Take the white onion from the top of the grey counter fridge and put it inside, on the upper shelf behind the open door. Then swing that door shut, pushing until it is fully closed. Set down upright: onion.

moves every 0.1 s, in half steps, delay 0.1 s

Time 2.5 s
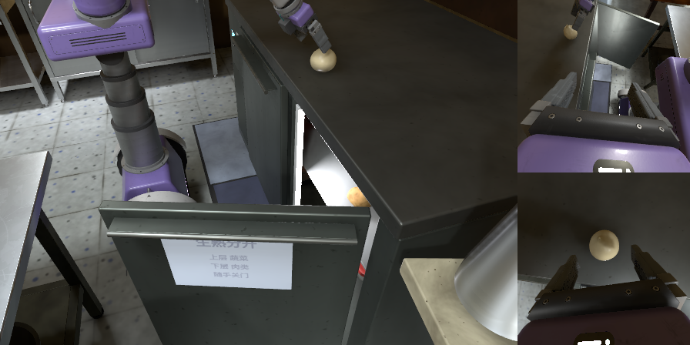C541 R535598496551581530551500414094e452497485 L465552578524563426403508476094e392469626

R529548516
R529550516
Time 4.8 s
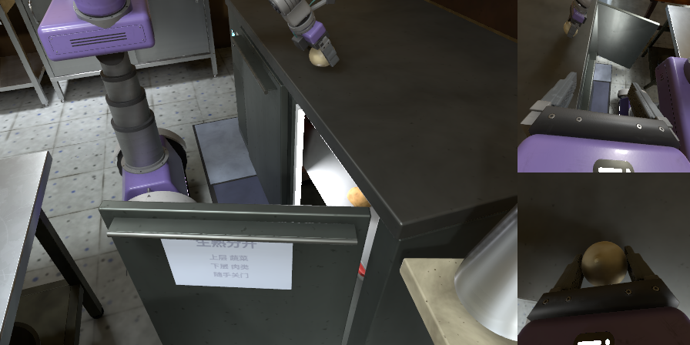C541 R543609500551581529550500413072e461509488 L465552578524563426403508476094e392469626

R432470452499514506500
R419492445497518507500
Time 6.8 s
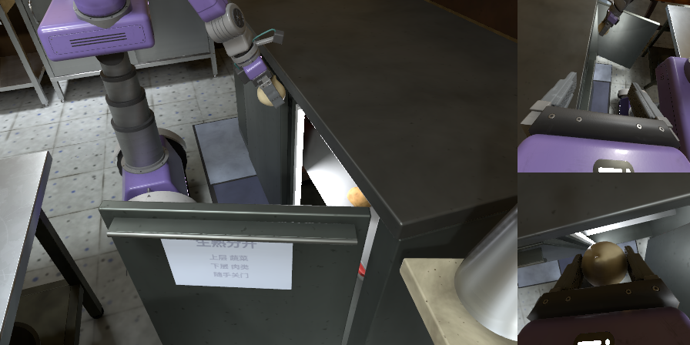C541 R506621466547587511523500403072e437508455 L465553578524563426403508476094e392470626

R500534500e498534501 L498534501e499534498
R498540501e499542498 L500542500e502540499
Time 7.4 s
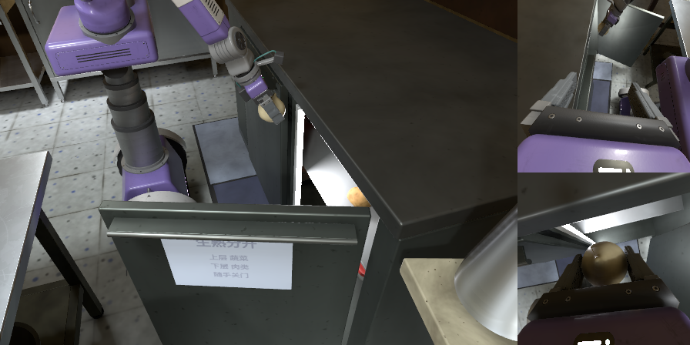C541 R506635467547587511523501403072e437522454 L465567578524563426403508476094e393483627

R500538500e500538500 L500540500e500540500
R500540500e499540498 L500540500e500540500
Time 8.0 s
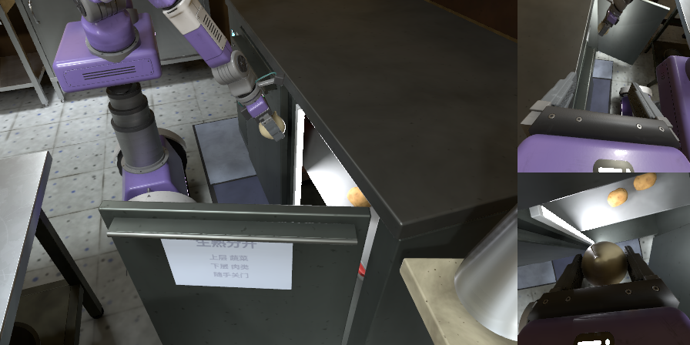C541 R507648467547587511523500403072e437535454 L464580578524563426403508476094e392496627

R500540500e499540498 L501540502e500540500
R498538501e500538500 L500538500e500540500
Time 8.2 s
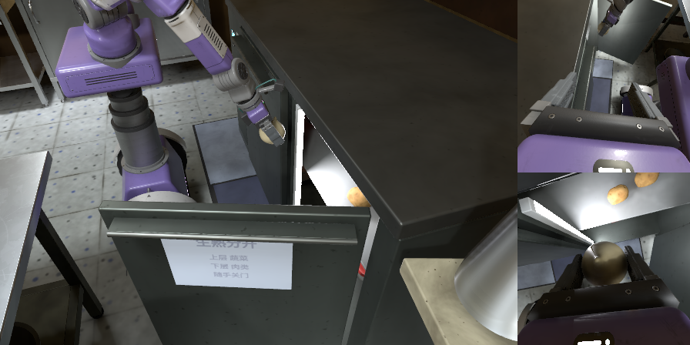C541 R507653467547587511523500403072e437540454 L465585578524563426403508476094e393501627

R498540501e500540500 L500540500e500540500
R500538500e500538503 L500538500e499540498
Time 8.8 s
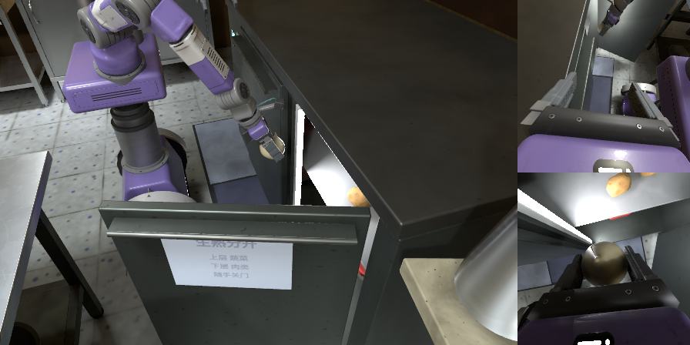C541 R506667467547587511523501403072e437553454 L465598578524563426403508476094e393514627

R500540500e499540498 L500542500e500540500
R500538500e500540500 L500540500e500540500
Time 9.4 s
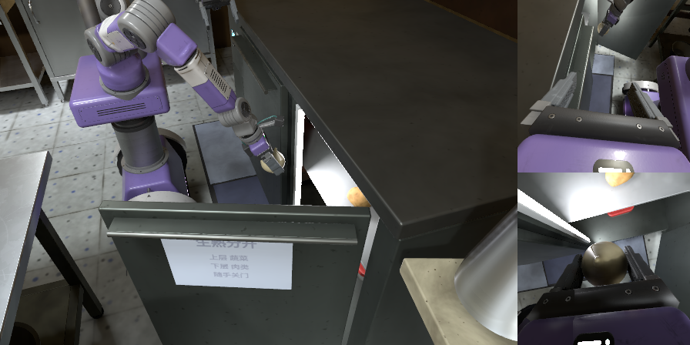C541 R506680467547587511523500403072e437567454 L465612578524563426403508476094e393528627

R500522500e501520509 L500522500e493532497
R498512501e501514504 L500514500e496518498
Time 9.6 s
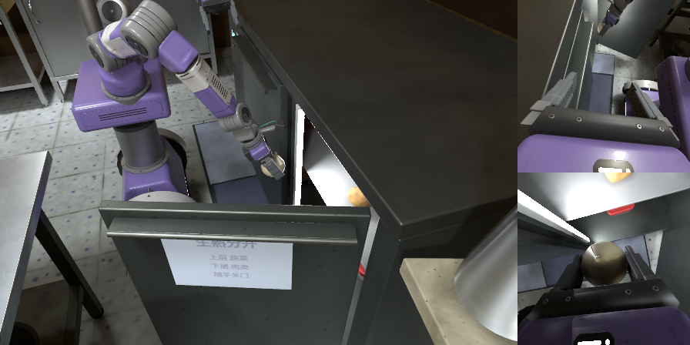C541 R506684466547587511523500403072e437570455 L465615578524563426403508476094e392532627

R498504501 L500506500
hold
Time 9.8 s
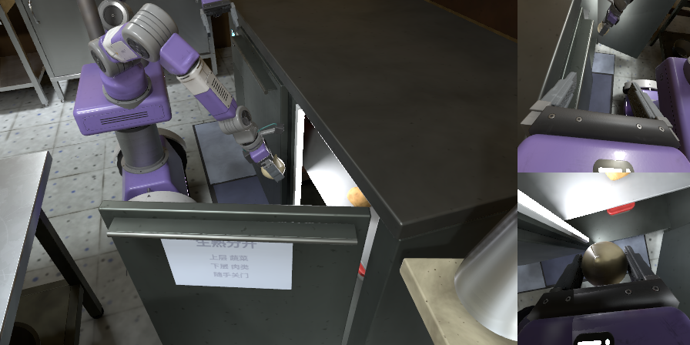C541 R506685467547587511522500403072e437572455 L465617578524563426403508476094e391534626

hold
hold
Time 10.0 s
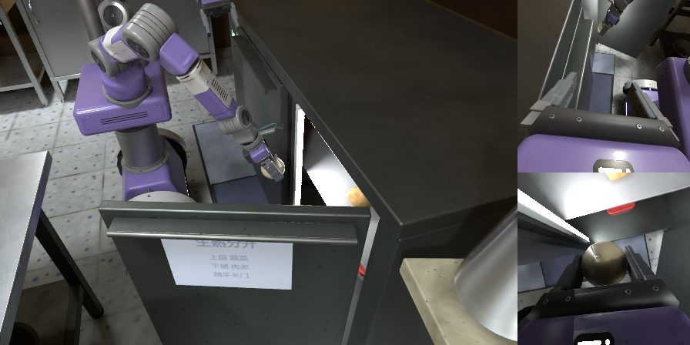C541 R506685466547587511522500403072e437572455 L465617578524563426403508476094e391534626

hold
R516508508499500498500
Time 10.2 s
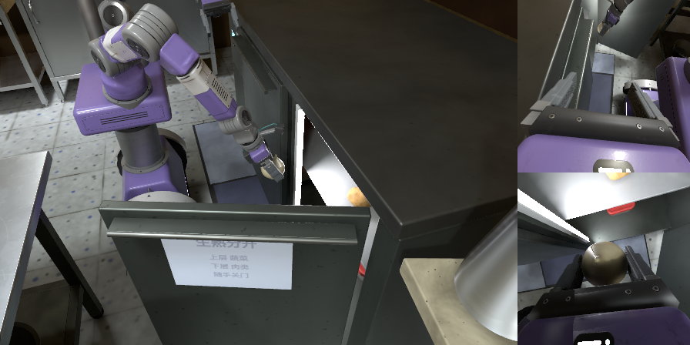C541 R506685467547587511522500403072e437572455 L465617578524563426403508476094e392534626

R535516515499498496500
R552522522501498492500
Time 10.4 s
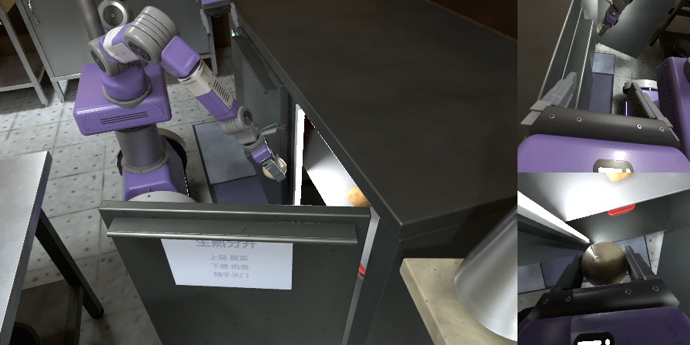C541 R509687468548587511523500403072e437573455 L465617578524563426403508476094e392534626

R564526528503498490500
R574532531503496490500
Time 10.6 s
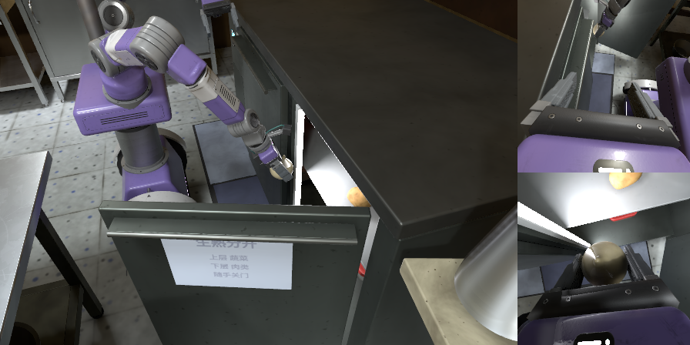C541 R515689470551585512524500403072e440578454 L465617578524563426403508476094e392534626

R581534535503496490500
R584536536501498492500
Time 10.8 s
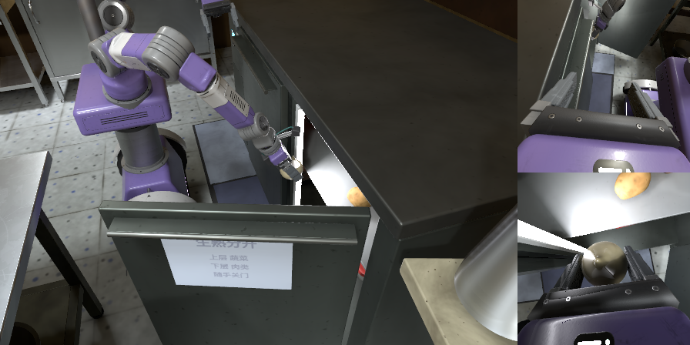C541 R524693474553583514525500403072e444584456 L465617578524563426403508476094e392534626

R583536534
R580536534500500497500
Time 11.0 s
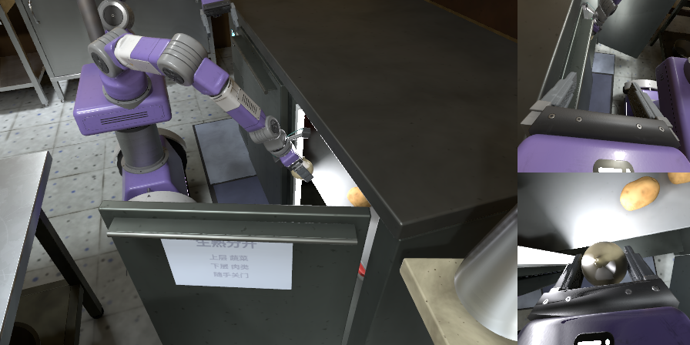C541 R533698478555582515526501403072e451590461 L465617578524563426403508476094e392534626

R582532533499500496500
R581530531
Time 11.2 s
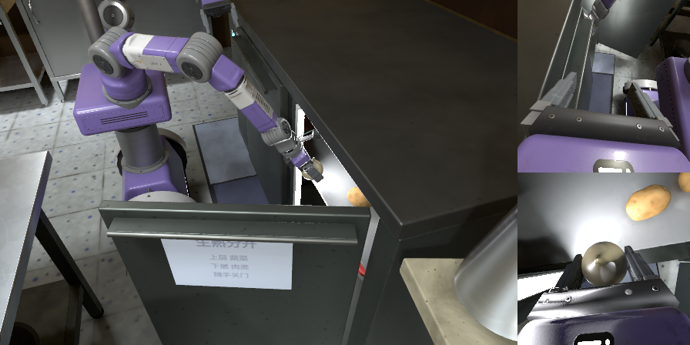C541 R541702482556581516526501404072e460594472 L465617578524563426403508476094e392534626

R575530530
R560530526
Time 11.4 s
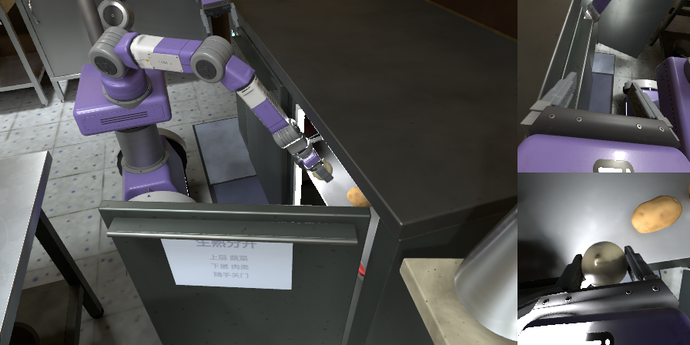C541 R550705486557581516527500404072e466601484 L465617578524563426403508476094e392534626

R543534519
R525534512
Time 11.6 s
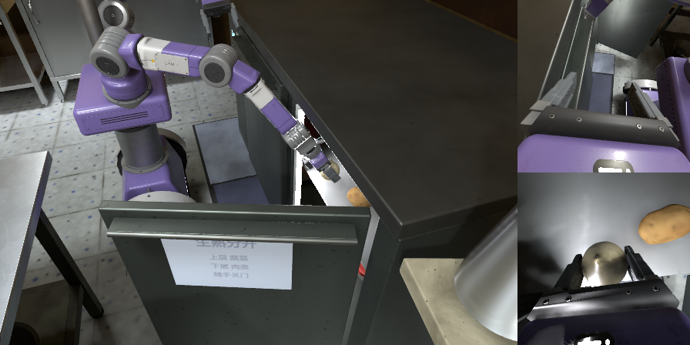C541 R556709488557581515527500404072e468609492 L465617578524563426403508476094e392534626

R512530506
R504522499
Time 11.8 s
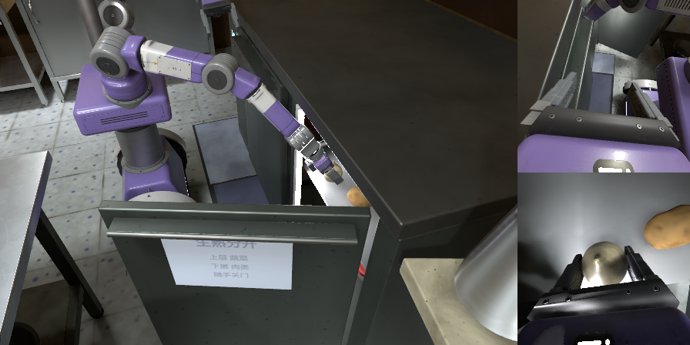C541 R558713490557581515526500404072e468617496 L465617578524563426403508476094e392534626

R502516499
hold
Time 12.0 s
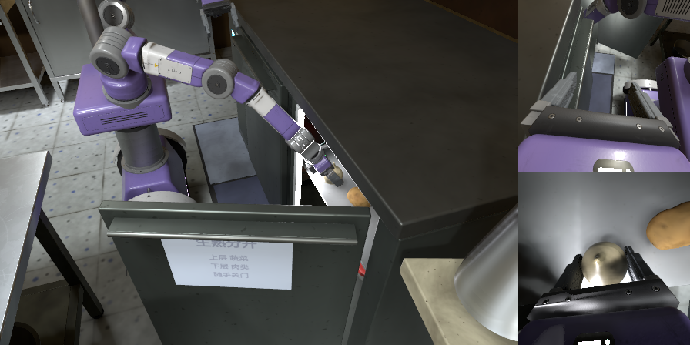C541 R558715490557581515526500403072e468621496 L465617578524563426403508476094e392534626

R500502500500500500521
hold
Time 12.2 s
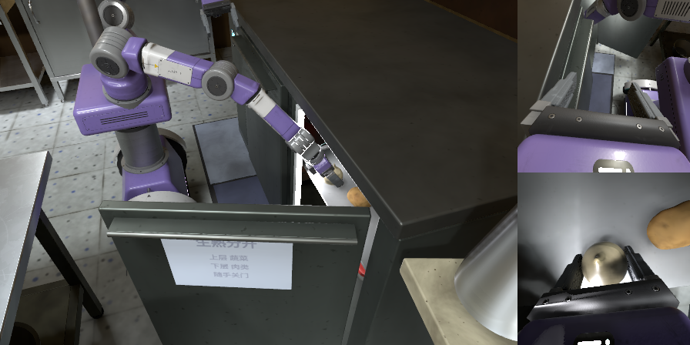C541 R559715490557581515526500403072e468622497 L465617578524563426403508476094e392534626

hold
hold
hold
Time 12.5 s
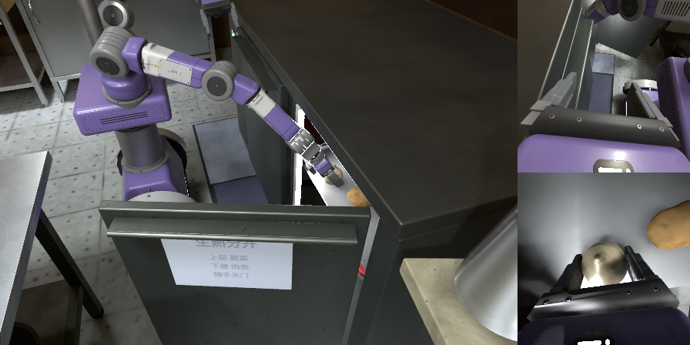C541 R559715490557581515526500403072e468623497 L465617578524563426403508476094e392534626

hold
hold
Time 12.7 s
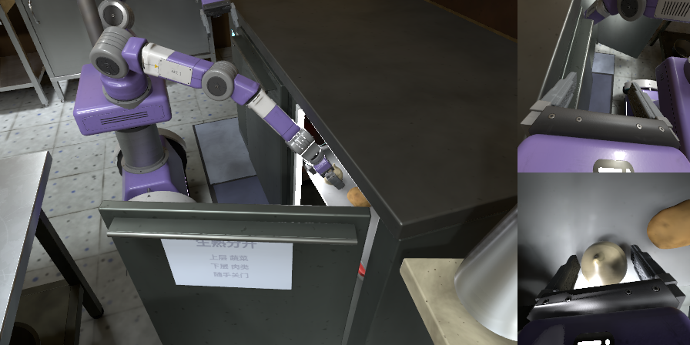C541 R558716490557581515526500403093e468623496 L465617578524563426403508476094e392534626

hold
R497480495
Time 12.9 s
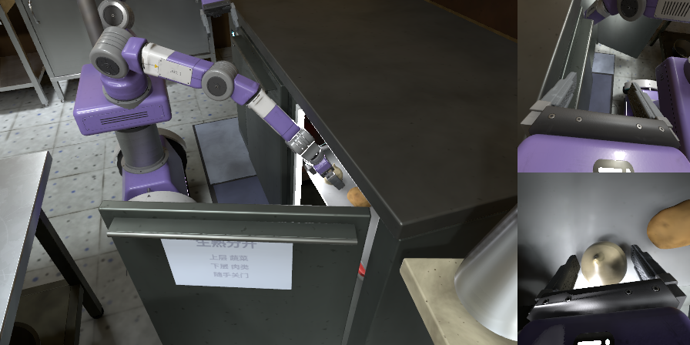C541 R558716490557581515526500403093e468623496 L465617578524563426403508476094e392534626

R491458487
R481444477
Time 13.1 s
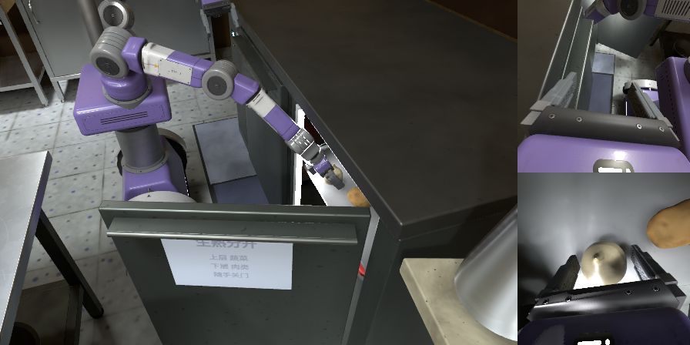C541 R558714489557581515526500403093e468620496 L465617578524563426403508476094e392534626

R467446464
R456450445500502500500
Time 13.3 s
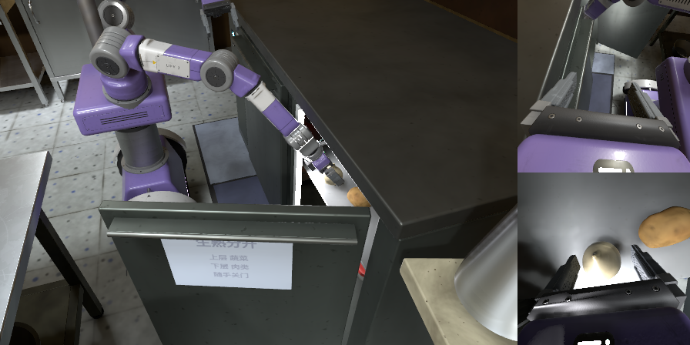C541 R556708487557581515526500403093e468611493 L465617578524563426403508476094e392534626

R446460430
R440466422501502502500
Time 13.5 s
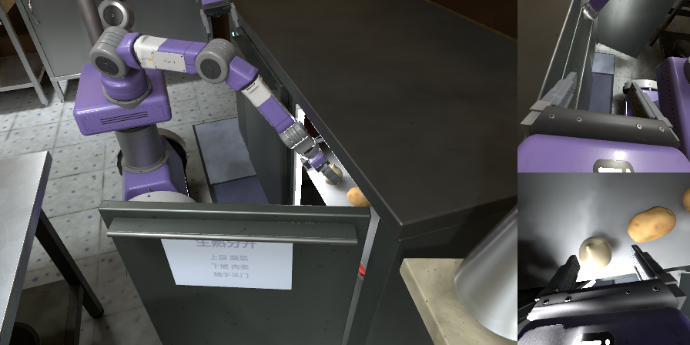C541 R552702481557581515525499403093e467602486 L465617578524563426403508476094e392534626

R439466421501504502500
R440462422500506500500
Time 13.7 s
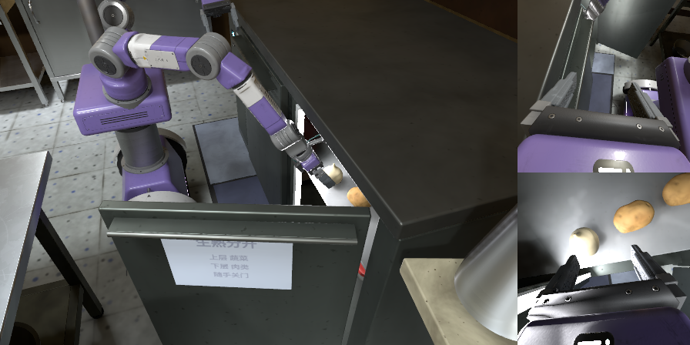C541 R545698473557581514524500403093e463596478 L465617578524563426403508476094e392534626

R440460422500508500500
R441456424501512502500
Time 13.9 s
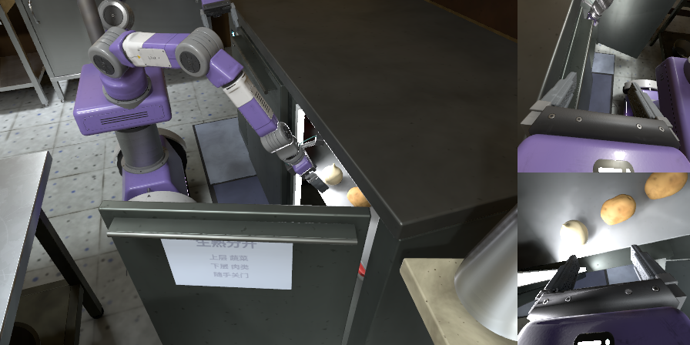C541 R538694464558581513522500402093e458590471 L465617578524563426403508476094e392534626

R441450427501514502460
R442446428501516502460
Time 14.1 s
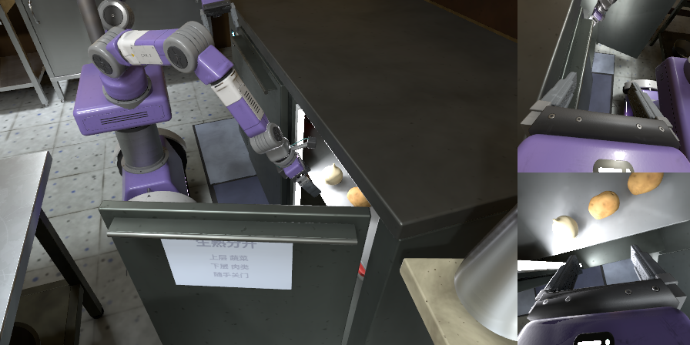C541 R532689455558581510518500402093e453584467 L465617578524563426403508476094e392534626

R443442430501518502460
R445438433501522502500
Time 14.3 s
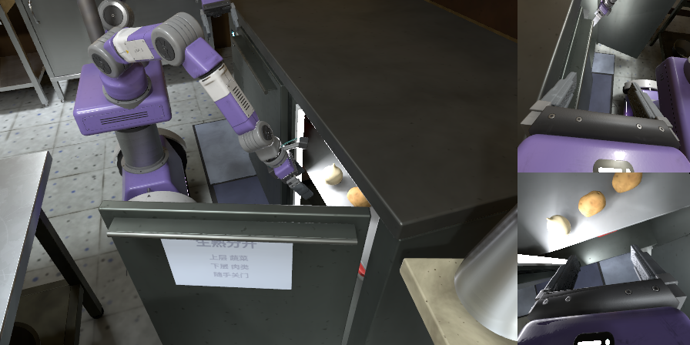C541 R525683447558581507512500401093e448577464 L465617578524563426403508476094e392534626

R445436436501524502500
R445436436500524503460
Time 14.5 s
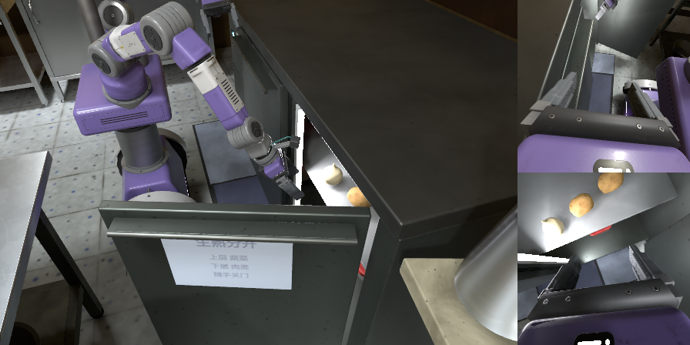C541 R519676440558581503504501400081e444571463 L465617578524563426403508476094e392534626

R444436434500526503460
R445434436501526502460
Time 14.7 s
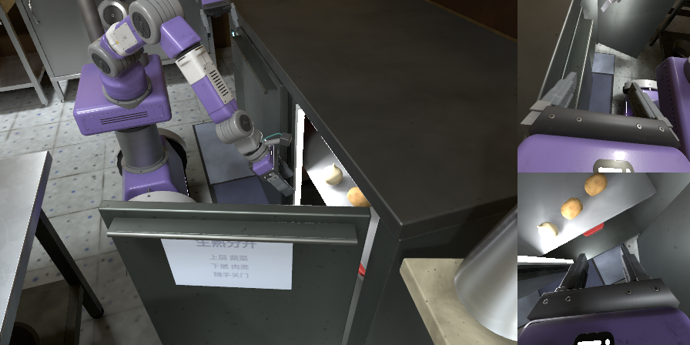C541 R513669432558582497494501400052e440564463 L465617578524563426403508476094e392534626

R445434436501524502462
R445436436500524503500
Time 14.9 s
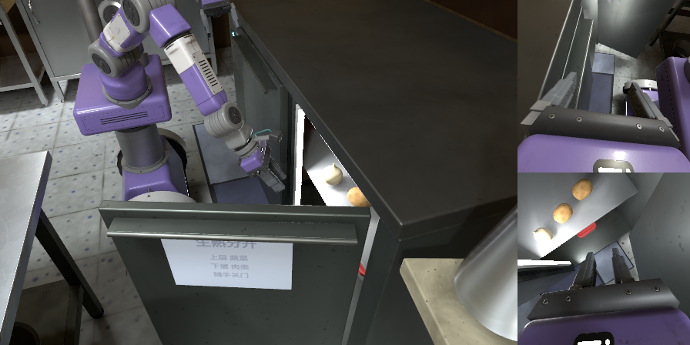C541 R507661425557582492484501401024e436558464 L465617578524563426403508476094e392534626

R443436437500524503500
R445434436501524502500
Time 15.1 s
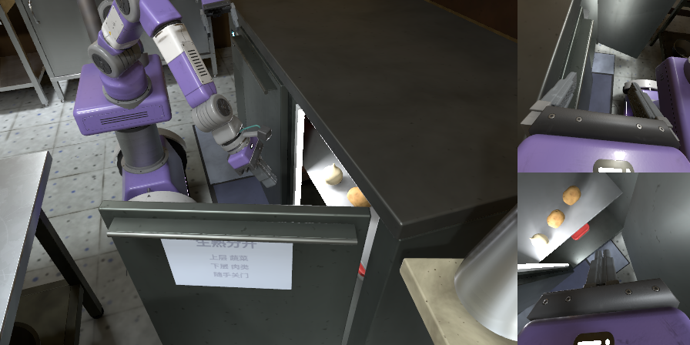C541 R500654418555582486475501403000e432554466 L465617578524563426403508476094e392534626

R444434434501526502500
R445434436498526501500
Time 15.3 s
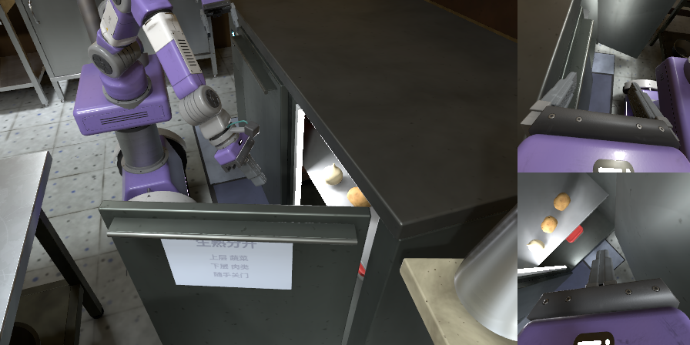C541 R494647411553583482466501406000e429550468 L465617578524563426403508476094e392534626

R445434436498524501500
R444436434501524502500
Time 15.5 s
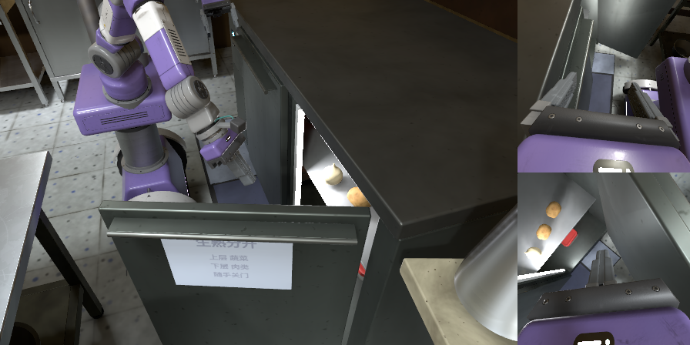C541 R488639404550583476457501410000e427547470 L465617578524563426403508476094e392534626

R444442432501522502500
R447450422500520503500
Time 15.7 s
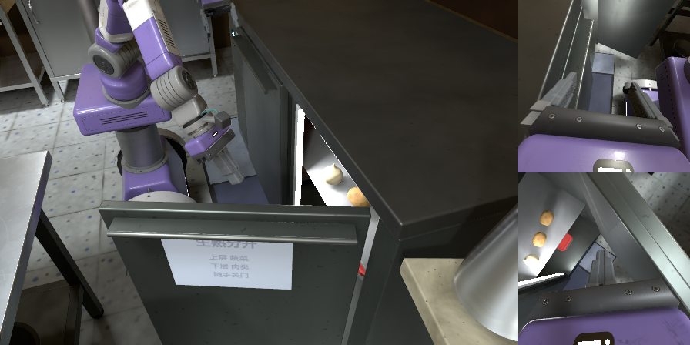C541 R482632396548583472448501414000e425545470 L465617578524563426403508476094e392534626

R450460415500516503500
R455476409500512500500
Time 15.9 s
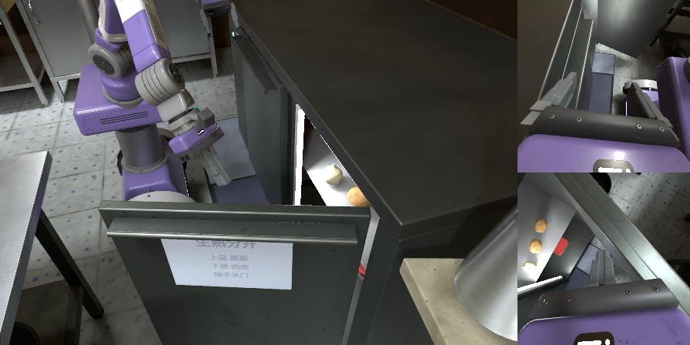C541 R476626388545584468442500419000e424545470 L465617578524563426403508476094e392534626

R461488403500508500500
R467500398
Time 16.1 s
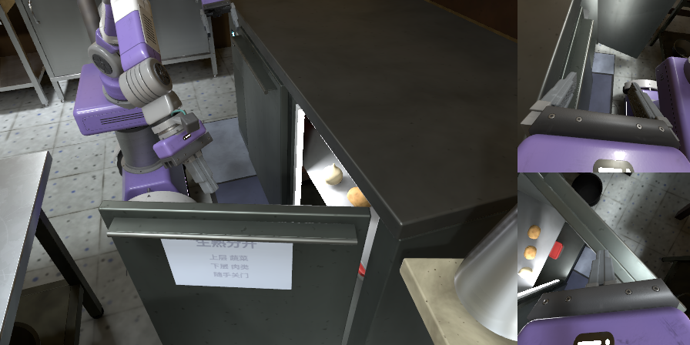C541 R470623378543584466438500422000e425549465 L465617578524563426403508476094e392534626

R472514402
R474540415499500498500
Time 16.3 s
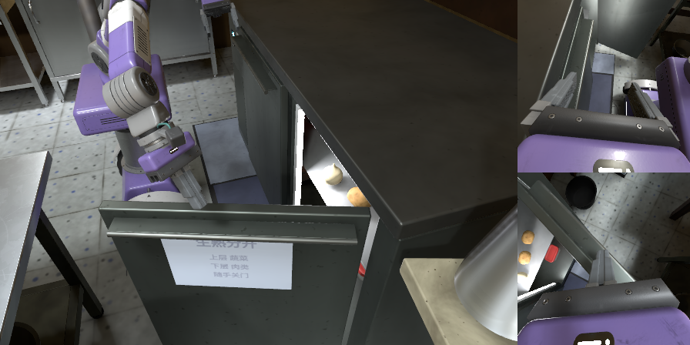C541 R467623367542584466437500422000e426557458 L465617578524563426403508476094e392534626

R479564432
R488578459
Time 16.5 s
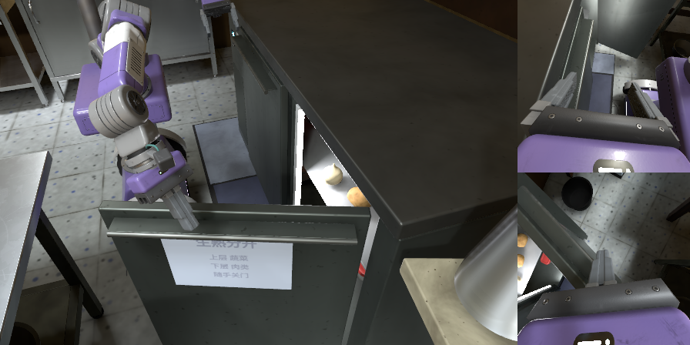C541 R464627357542584466437500422000e425568450 L465617578524563426403508476094e392534626

R498582487
R502564499
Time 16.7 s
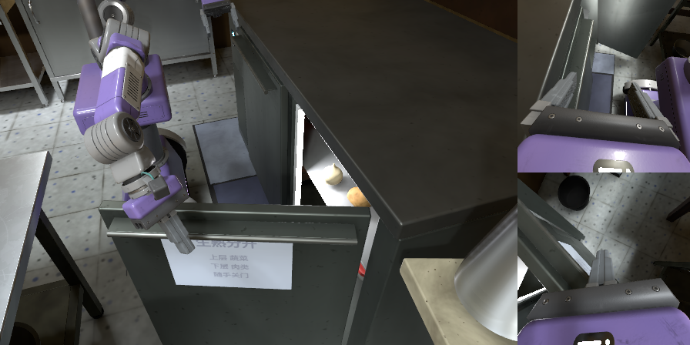C541 R462636352542584466437501422000e424576445 L465617578524563426403508476094e392534626

R501546502
R500524503
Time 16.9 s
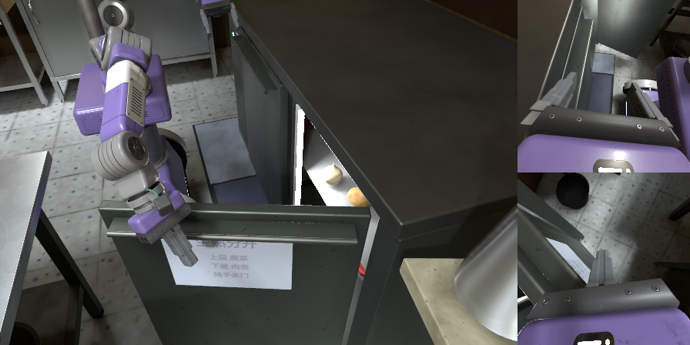C541 R462643352542584466437500422000e425579444 L465617578524563426403508476094e392534626

R501506502
hold
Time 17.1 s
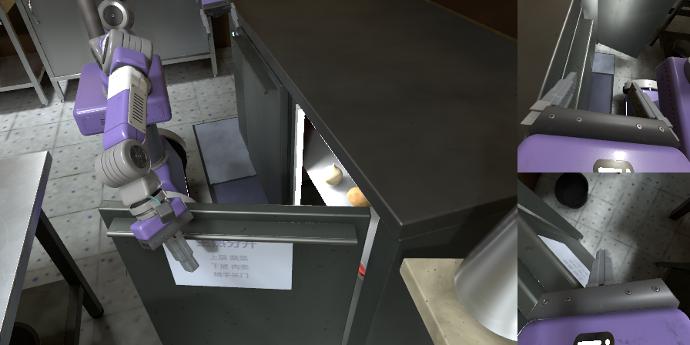C541 R462647352542584466437500422000e425580444 L465617578524563426403508476094e392534626

hold
R500500517
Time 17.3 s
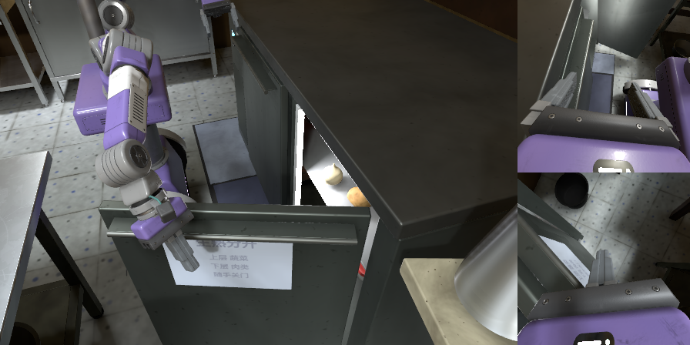C541 R462646352542584466437500422000e425580444 L465617578524563426403508476094e392534626

R502498540500498500500
R502498562500494500500
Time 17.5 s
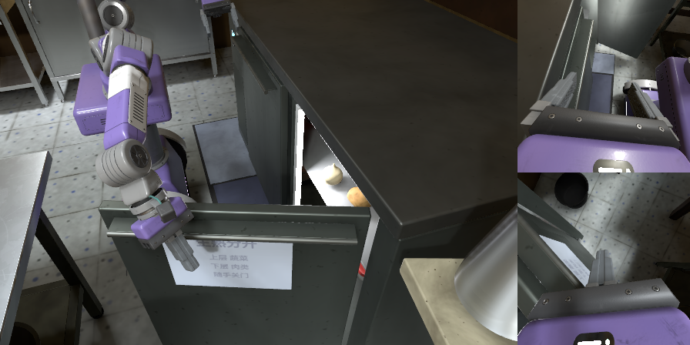C541 R462647353542584466437500423000e425578445 L465617578524563426403508476094e392534626

R500500576501490502500
R503504594503484500500
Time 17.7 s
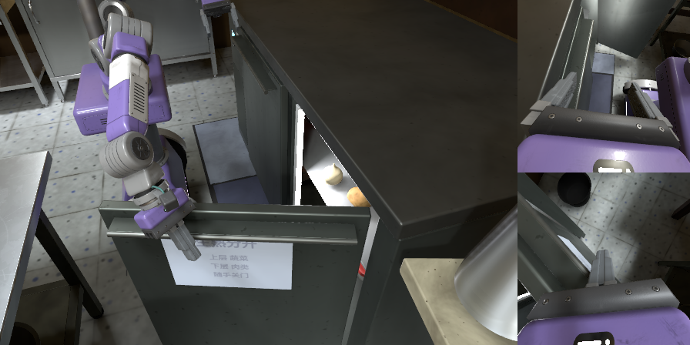C541 R462646359543583466438500421000e426570449 L465617578524563426403508476094e392534626

R506502601501482502500
R511502602501480502500
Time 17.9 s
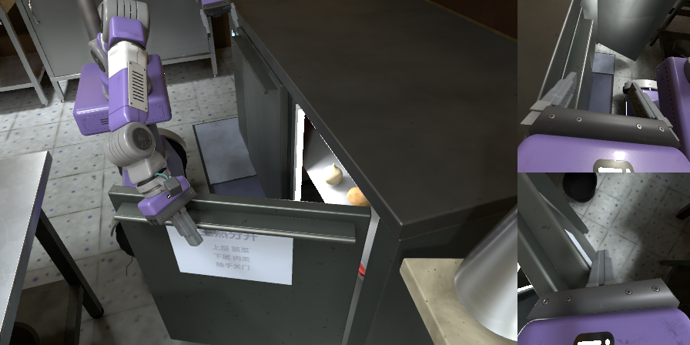C541 R463646370545584469443500418000e425562453 L465617578524563426403508476094e392534626

R517502601501480502500
R522502600501480502500
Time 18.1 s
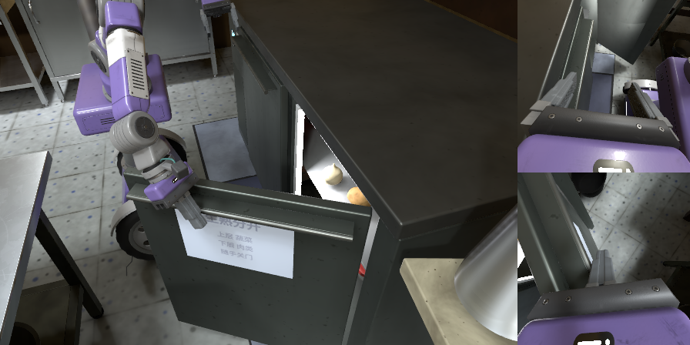C541 R464646381547584472449500414000e423555458 L465617578524563426403508476094e392534626

R528502598503482500500
R534502596503480500500
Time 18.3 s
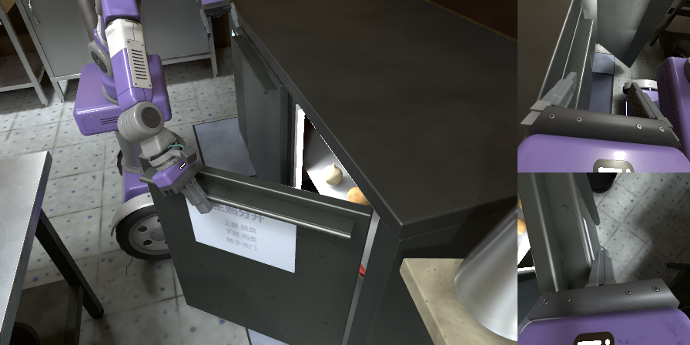C541 R466646392548584476456499410000e421550462 L465617578524563426403508476094e392534626

R537502594501478502500
R543502592501480502500
